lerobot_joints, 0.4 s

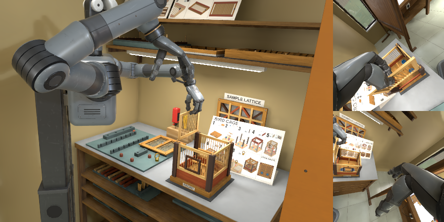R joints 99 139 -52 139 -58 82 -149, 301 -241 1441, 0 0 -100, 100 0 0, 96, tips 17 -13 122, 29 106 123, 6 107 125, -18 107 121. L joints 45 70 -40 123 79 -73 4, 522 171 1191, -10 18 -98, -59 78 20, 2, tips 19 -34 124, 24 -52 121, 6 -52 120, -12 -33 67. Torso joints 858. Camera 94 -1092 1588, 22 93 -29, 98 -21 6
{"right_j1.pos": 98.8, "right_j2.pos": 138.5, "right_j3.pos": -52.1, "right_j4.pos": 138.7, "right_j5.pos": -58.4, "right_j6.pos": 81.7, "right_j7.pos": -148.9, "right_grip.pos": 100, "right_thumb_x.pos": 16.9, "right_thumb_y.pos": -12.7, "right_thumb_z.pos": 121.9, "right_index_x.pos": 29.1, "right_index_y.pos": 106.0, "right_index_z.pos": 123.5, "right_middle_x.pos": 5.6, "right_middle_y.pos": 107.0, "right_middle_z.pos": 124.6, "right_ring_x.pos": -18.0, "right_ring_y.pos": 106.8, "right_ring_z.pos": 121.1, "left_j1.pos": 44.7, "left_j2.pos": 69.5, "left_j3.pos": -40.1, "left_j4.pos": 122.5, "left_j5.pos": 79.4, "left_j6.pos": -72.9, "left_j7.pos": 4.4, "left_grip.pos": 2, "left_thumb_x.pos": 19.0, "left_thumb_y.pos": -33.8, "left_thumb_z.pos": 123.9, "left_index_x.pos": 24.1, "left_index_y.pos": -52.3, "left_index_z.pos": 120.8, "left_middle_x.pos": 5.6, "left_middle_y.pos": -52.0, "left_middle_z.pos": 120.3, "left_ring_x.pos": -12.4, "left_ring_y.pos": -33.2, "left_ring_z.pos": 67.3, "t1.pos": 857.6}

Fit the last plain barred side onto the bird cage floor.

{"right_j1.pos": 98.8, "right_j2.pos": 138.6, "right_j3.pos": -52.1, "right_j4.pos": 138.8, "right_j5.pos": -58.4, "right_j6.pos": 81.7, "right_j7.pos": -149.0, "right_grip.pos": 100, "right_thumb_x.pos": 16.8, "right_thumb_y.pos": -12.7, "right_thumb_z.pos": 121.9, "right_index_x.pos": 29.1, "right_index_y.pos": 105.9, "right_index_z.pos": 123.5, "right_middle_x.pos": 5.6, "right_middle_y.pos": 107.0, "right_middle_z.pos": 124.6, "right_ring_x.pos": -18.0, "right_ring_y.pos": 106.8, "right_ring_z.pos": 121.1, "left_j1.pos": 43.6, "left_j2.pos": 69.2, "left_j3.pos": -41.0, "left_j4.pos": 122.4, "left_j5.pos": 77.9, "left_j6.pos": -71.8, "left_j7.pos": 4.2, "left_grip.pos": 0, "left_thumb_x.pos": 20.9, "left_thumb_y.pos": -46.9, "left_thumb_z.pos": 119.8, "left_index_x.pos": 23.9, "left_index_y.pos": -45.5, "left_index_z.pos": 117.7, "left_middle_x.pos": 5.6, "left_middle_y.pos": -49.3, "left_middle_z.pos": 119.1, "left_ring_x.pos": -12.7, "left_ring_y.pos": -33.1, "left_ring_z.pos": 67.4, "t1.pos": 857.6}
